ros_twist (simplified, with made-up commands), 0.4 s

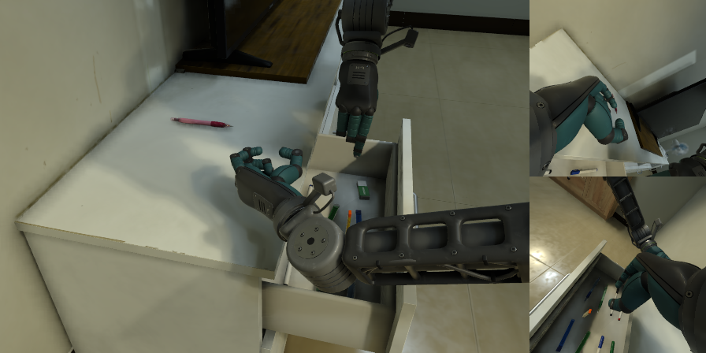R 222 28 514, -2 3 -100, 1 100 3, 14, tips 15 26 124, 15 68 125, 7 43 74, -10 40 66. L 354 133 549, 1 -100 6, -100 0 9, 14, tips 18 -26 107, 17 -67 108, 7 -43 74, -10 -40 66. Camera 229 710 918, 19 -79 -58, -97 -23 0

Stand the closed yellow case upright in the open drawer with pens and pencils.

finished: true
